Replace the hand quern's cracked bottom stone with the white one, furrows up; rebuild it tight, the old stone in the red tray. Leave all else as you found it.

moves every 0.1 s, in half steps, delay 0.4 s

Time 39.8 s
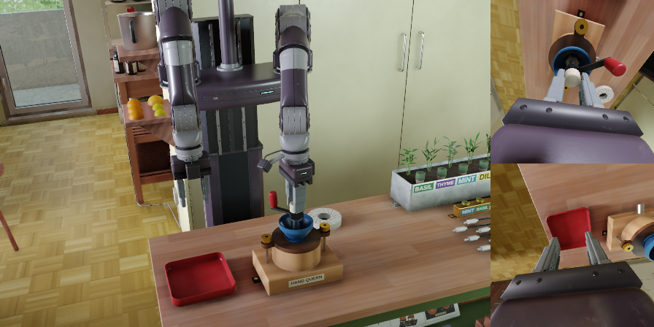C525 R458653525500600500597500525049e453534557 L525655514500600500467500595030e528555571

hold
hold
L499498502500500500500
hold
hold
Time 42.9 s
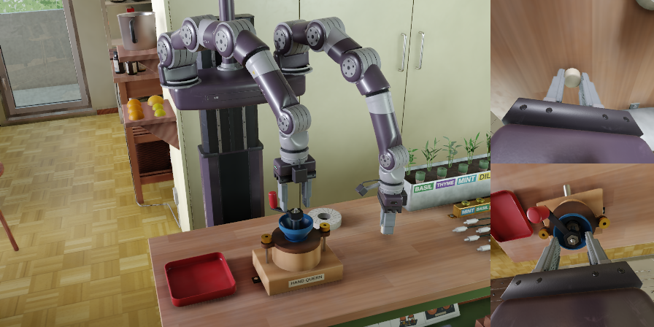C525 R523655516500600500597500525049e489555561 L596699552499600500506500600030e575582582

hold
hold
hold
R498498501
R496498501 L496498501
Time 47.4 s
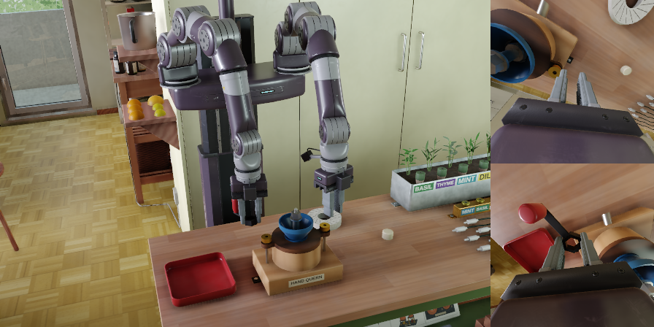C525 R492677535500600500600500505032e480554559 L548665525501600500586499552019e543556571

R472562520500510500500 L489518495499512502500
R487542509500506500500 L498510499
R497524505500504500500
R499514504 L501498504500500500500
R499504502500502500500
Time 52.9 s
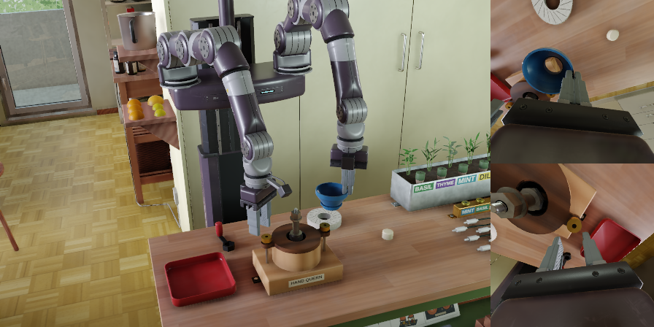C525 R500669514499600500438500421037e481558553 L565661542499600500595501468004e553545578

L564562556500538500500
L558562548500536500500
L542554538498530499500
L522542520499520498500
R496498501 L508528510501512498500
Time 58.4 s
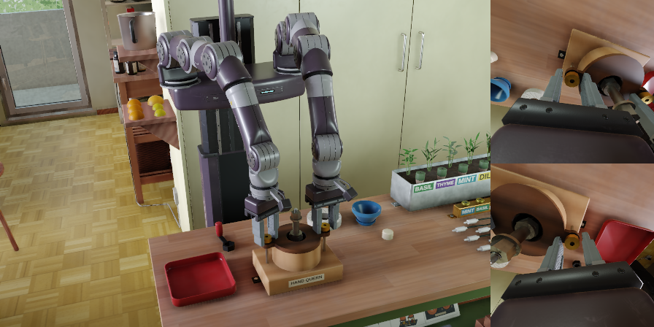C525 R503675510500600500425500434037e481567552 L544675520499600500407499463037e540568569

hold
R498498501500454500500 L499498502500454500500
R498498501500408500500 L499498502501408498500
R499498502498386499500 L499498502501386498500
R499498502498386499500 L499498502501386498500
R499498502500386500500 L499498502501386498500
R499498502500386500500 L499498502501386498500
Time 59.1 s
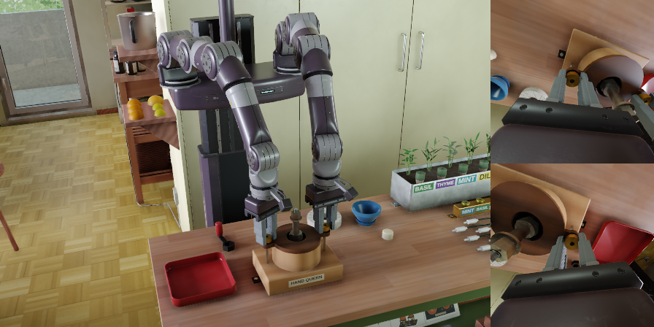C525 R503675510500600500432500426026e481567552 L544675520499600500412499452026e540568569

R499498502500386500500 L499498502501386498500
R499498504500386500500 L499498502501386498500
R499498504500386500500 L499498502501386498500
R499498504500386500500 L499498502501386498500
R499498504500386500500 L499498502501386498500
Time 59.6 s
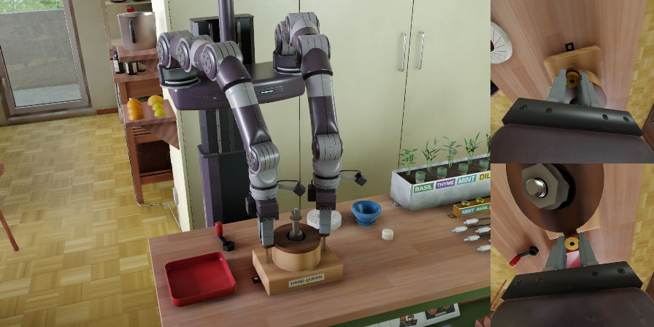C525 R503675510500600500528500404026e481567552 L544675520499600499496499400025e540568569

R499498504500386500500 L499498502500386500500
R498498506500384500500 L499498502498386499500
R497498505500384500500 L499498502499386498500
R497498505500386500500 L499498502501384498500
R497498505500386500500 L499498502501384498500
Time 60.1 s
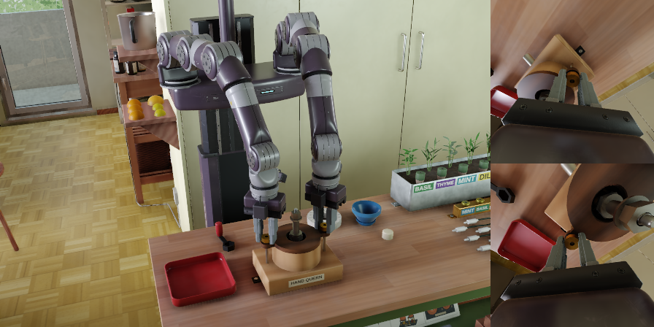C525 R503675509500600500594500465026e481567552 L544675520500600500577500437025e539568569

R497498505500386500500 L499498502499386498500
R497498505500386500500 L501498502499386498500
R495498503500386500500 L501498502501386498500
R495498503499386502500 L501498502501386498500
R495498503499386502500 L501498502501386498500
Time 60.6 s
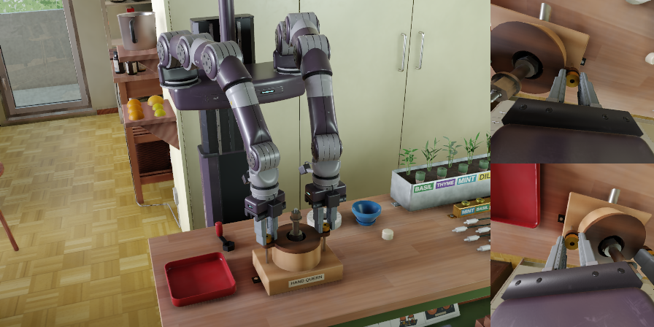C525 R504674509500600500571500570026e481567552 L544675520500600500590500544025e539568569

R495498503499386502500 L501498502501386496500
R495498503499384502500 L501498502501386496500
R495498503499386502500 L501498502501386498500
R496498501499386502500 L499498502501384498500
R496498501498386499500 L499498502501386498500
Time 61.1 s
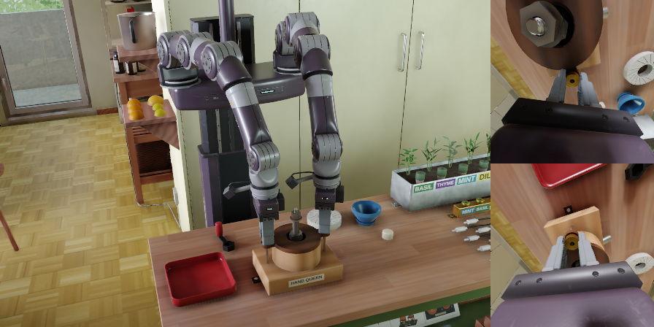C525 R504674510501600500476500597026e481567552 L544675520499600500509500600025e540568569

R496498501498384499500 L499498502501386498500
R496498501498392499500 L499498502501394498500
R498498501500430500500 L499498502501430498500
hold
hold
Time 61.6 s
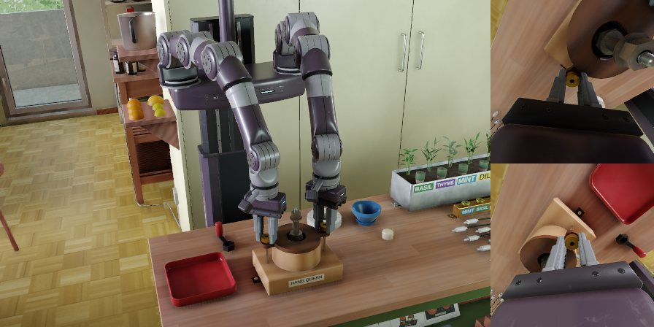C525 R504674510500600501404500529026e481567552 L544675520500600500419500558025e539568569

L499498502500500500500
hold
hold
R498498501500500500510 L499498502500500500510
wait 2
L499498504
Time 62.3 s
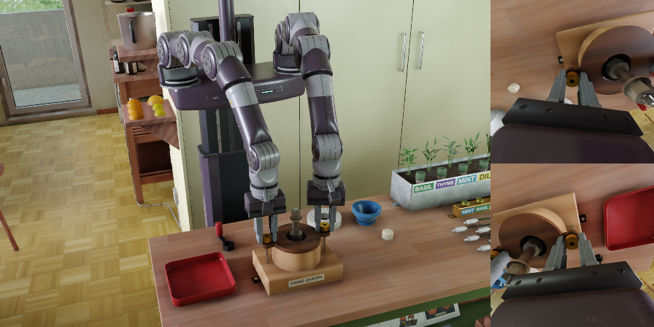C525 R503674510500600501402500479026e481567552 L544675520499600500401499511025e540568569

R499498502498508499500 L499498504500508500500
R499496502498546499500 L499498504500546500500
R499498502500588500500 L499498502500588500500
R499498504502610501500 L499498502500610500500
R499498504500614500500 L499498502499614502500
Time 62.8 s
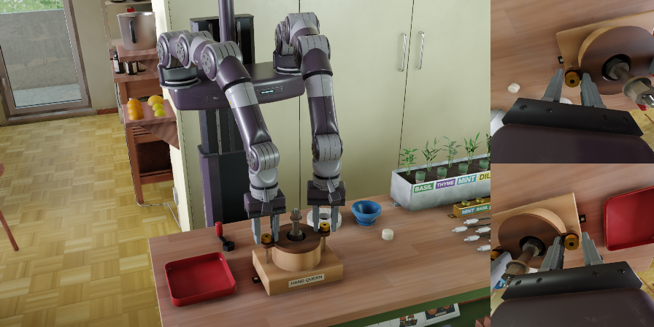C525 R503674510500600501402500479036e481567552 L544675520499600500401499512035e540568569

R499498502500614500500 L499498504499614502500
R499498502500616500500 L499498504499616502500
R499498502500616500500 L499498502500616500500
R499498502500616500500 L499496502500616500500
R499498502500614500500 L499496502499614502500
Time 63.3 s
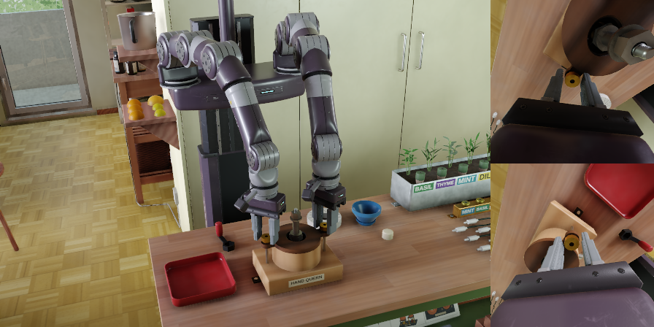C525 R503674510500600500418500558036e481567552 L544675520500600501441500581035e539569569

R499498504500614500500 L499498502501614502500
R499498502500614500500 L499498502500614500500
R499498502500616500500 L499498502500616500500
R499496502500616500500 L499498502500616500500
R499496502500616500500 L499498502502616501500
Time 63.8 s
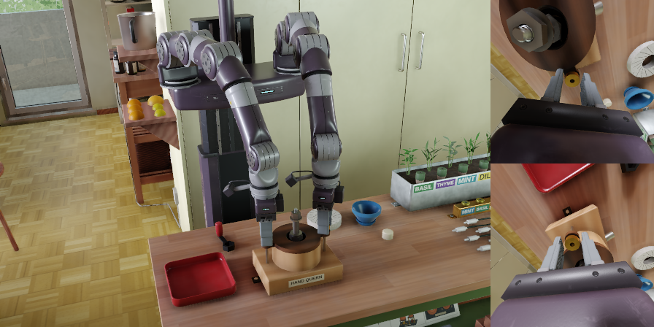C525 R503674510500600500508500600036e481567552 L544675520500600500540500592035e539568569

R499498502500614500500 L499498504499614502500
R499500502500614500500 L499498504499614502500
R499498504500614500500 L499498502500614500500
R499498504498616499500 L499498502500616500500
R498498501498616499500 L499498502500616500500
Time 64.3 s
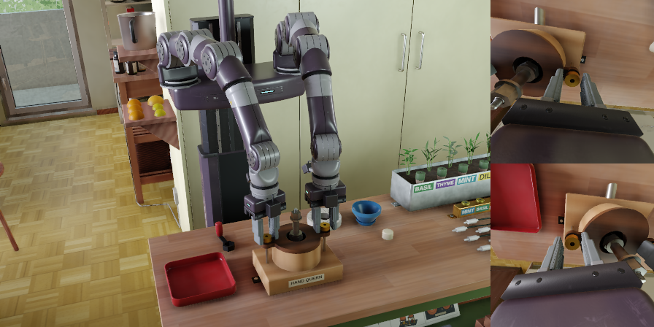C525 R503674510500600500590500543036e481567552 L544675520501600500599499511035e539568569

R498498501500614500500 L499498502500614500500
R499498502501614498500 L499498502499614502500
R499498504500616500500 L499498502501616502500
R499498502500616500500 L499498504500616500500
R499498502498616499500 L499498504500616500500
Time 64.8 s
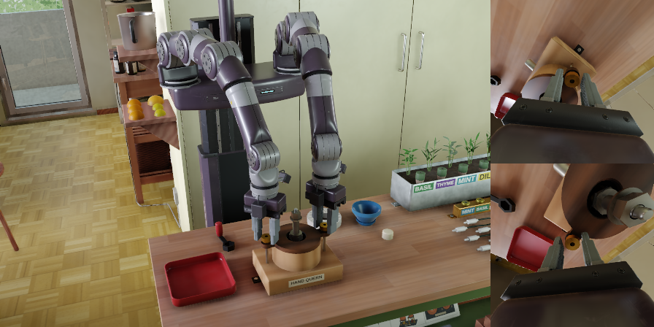C525 R503674510500600500583500444036e481567553 L544675520500600499561499420035e539568569

R499498504498614499500 L499498502499614502500
R499498502500614500500 L499496502499614502500
R499496502500616500500 L499498502499616502500
R499498502500608500500 L499498502500608500500
R499498502500568500500 L499498502500568500500
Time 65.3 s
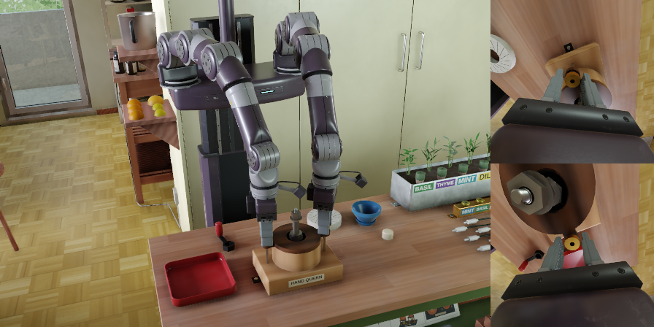C525 R503674510500600500504500400036e481567553 L544675520500600500472500404035e539568569

hold
R498498501498504499500 L499498504500504500500
R499498504498500499480 L499498504500500500481
hold
L499498502
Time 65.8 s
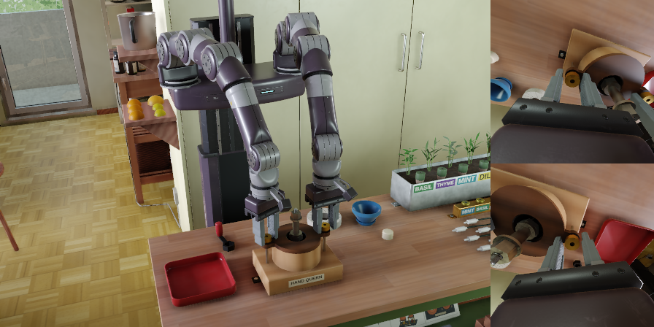C525 R503674510500600501423500437036e481568553 L544675520500600501406500465035e540568569

hold
R499496502500492500500 L499498502498492499500
R499496502500454500500 L499498502498454499500
R499496502500412500500 L499498502500412500500
R499496502500390500500 L499498502500390500500
R499496502500386500500 L499498502501386498500
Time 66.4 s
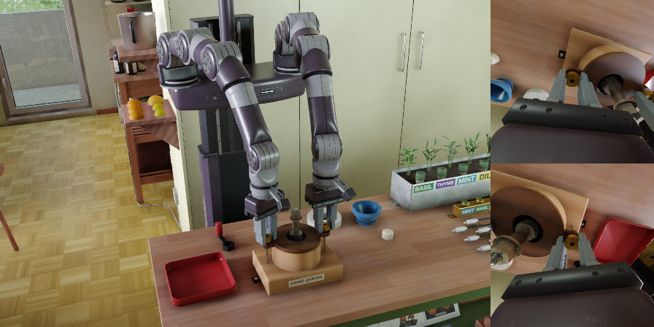C525 R503674510500600500422500437026e481567553 L544675520500600501406500465025e540568569

R499496502500386500500 L499498502501386498500
R499496502500384500500 L499498502501386498500
R499496502499384502500 L499498502501384498500
R499496504499386502500 L499498502501384498500
R499496504500386500500 L501498502501384498500
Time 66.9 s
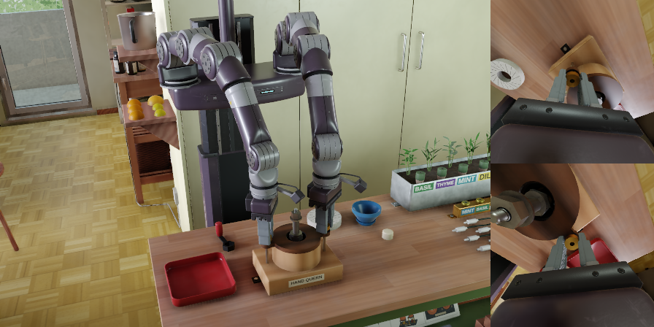C525 R503674510500600500484500401026e481567553 L544675520499600500454499411025e540568569

R499496504500386500500 L501498502501386498500
R499496504500384500500 L499498502501386498500
R499496504500384500500 L499498502501386498500
R499496504500386500500 L499498502498386499500
R499496504500386500500 L499498502498386499500
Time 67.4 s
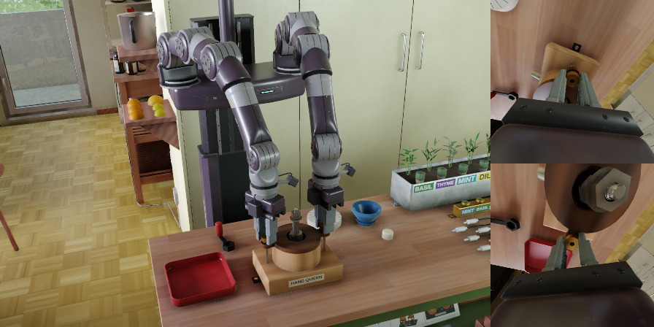C525 R503674509500600500577500436026e481567553 L544675520500600500553500415025e539568569

R499496504499384502500 L499498502499384498500
R497496503499384502500 L499498502501384498500
R497496503499384502500 L499498504501384498500
R497496503500386500500 L499498504501386498500
R497496503500386500500 L499496504501386498500
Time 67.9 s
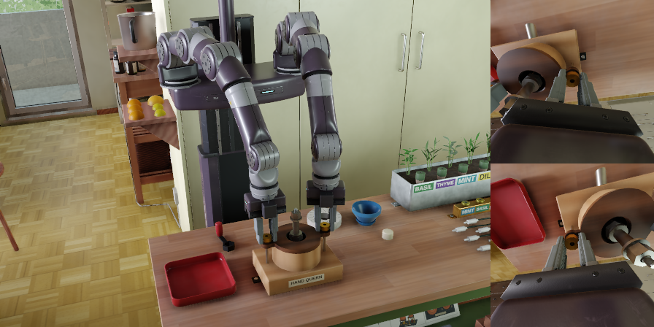C525 R504674509501600500594499534026e481567553 L544675520500600500600500502025e539568569

R497496503499386502500 L499496504501384498500
R497494503499384502500 L499494504501384496500
R497494503500384500500 L499494502501386496500
R497492503500384500500 L499494502501386498500
R497492503500386500500 L499492502501384498500
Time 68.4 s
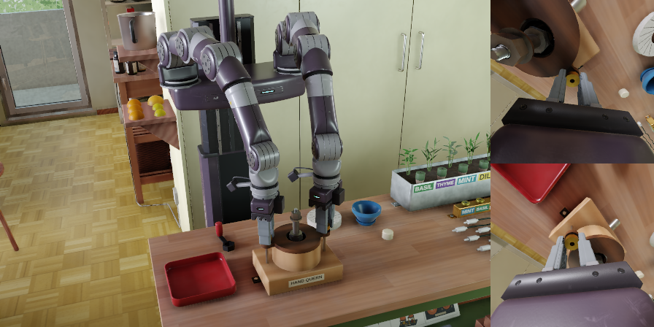C525 R504674510501600500518500598026e481567553 L544675520499600500549500587025e540568569

R498492501500386500500 L499492502501384498500
R498490501500384500500 L499490502501384498500
R498490501498384499500 L499490502501384498500
R498490501498392499500 L499490502501392498500
R498490501498430499500 L499490502498430499500
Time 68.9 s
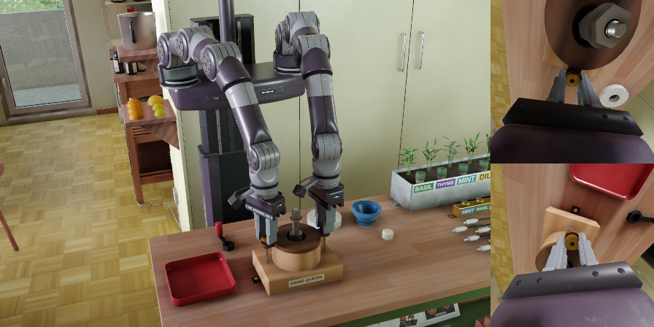C525 R504674510500600501425500566026e481567553 L544674520500600500450500587025e539568569

L499490502498474499500
hold
hold
R499494502500500500510 L499494502500500500510
R499496502500508500500 L499496502500508500500
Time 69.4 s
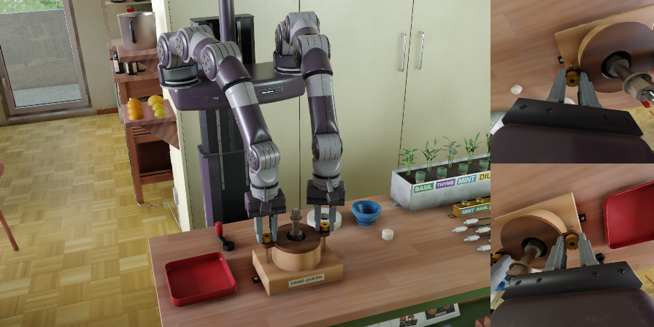C525 R503674510500600501402500480026e481567553 L544674520499600501401499513025e540568569

R499500504500546500500 L499500504500546500500
R499502502498588499500 L499504504500588500500
R500500500500610500500 L499500502500610500500
R500498500500614500500 L499498502500616500500
R499498502500616500500 L499498502499616502500
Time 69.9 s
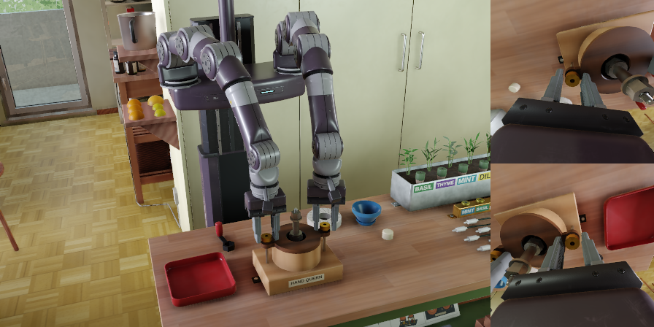C525 R503674510500600501402500480036e481567553 L544674520499600500401499513035e540568569

R499496504500616500500 L499498504499614502500
R499496504500616500500 L499498504499616502500
R499498504500616500500 L499498502500616500500
R499500502500614500500 L499498502500614500500
R498498501500614500500 L499496502500614500500
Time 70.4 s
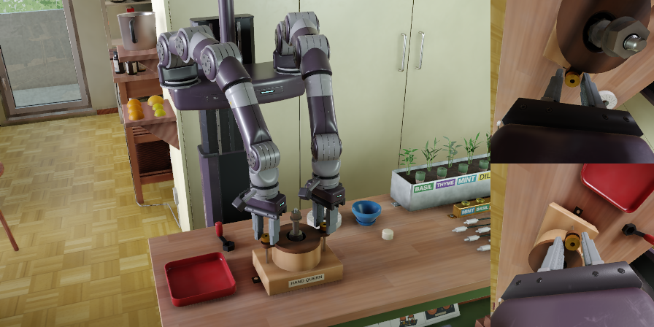C525 R504674509500600500418500558036e481568553 L544674520500600501442500581035e539568569

R498498501500616500500 L499498502502616501500
R499498504500614500500 L499498504502614501500
R499498504500614500500 L499498504499614502500
R499496502500616500500 L499496502499616502500
R499496502500616500500 L499498502500616500500
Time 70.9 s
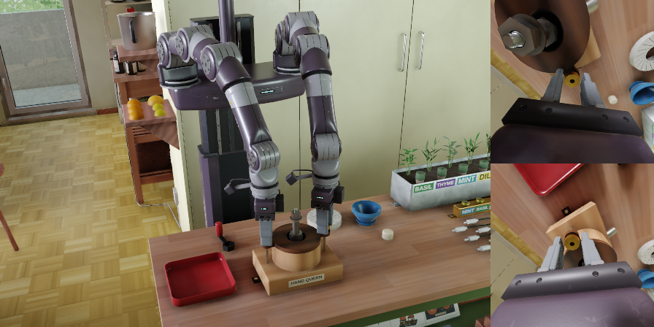C525 R504674510500600500508500600036e481568553 L544674520500600500540500592035e539568569

R499498502500614500500 L499498502500614500500
R499498502499614498500 L499498502502614501500
R499498502499616498500 L499498502502616501500
R499498502500614500500 L499498502499616502500
R499498502500614500500 L499498502499614502500
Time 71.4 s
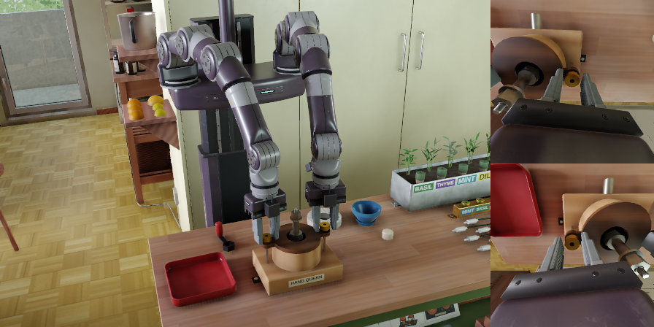C525 R503674510500600500594500533036e481568553 L544674520500600499600500501035e539568569

R499498502500616500500 L499498502499614502500
R499498502500616500500 L497498503500614500500
R498498501500616500500 L499496504500616500500
R497498503498614499500 L499496502499614502500
R499498504498614499500 L499498502499614502500
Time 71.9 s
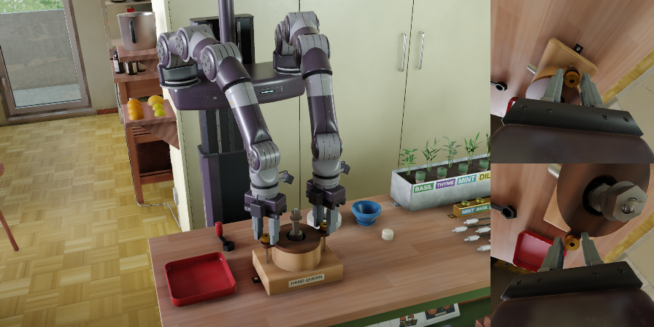C525 R504674510500600500577500436036e481568554 L544674520500600500552500415035e540568569

R501496502500614500500 L499498502499616502500
R499496502500614500500 L499498502500616500500
R498498501500608500500 L499498502500608500500
R498498501498570499500 L497498503500568500500
R499498502 L499498502499526502500
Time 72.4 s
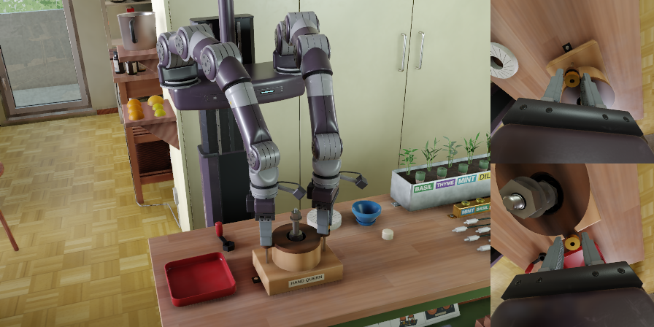C525 R503674510500600500484500401036e481568554 L544674520499600500453500412035e540568569

L499498502
R499498504500500500481 L499498502500500500481
hold
hold
hold
